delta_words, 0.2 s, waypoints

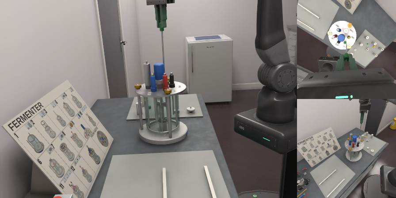R 44 75 1080, 0 100 0, -60 0 80, 14. Base. Camera 512, -3 32 95, 100 8 0

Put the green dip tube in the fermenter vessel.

R right 5 down 20 near 10 ccw 1 close 14 B500500500
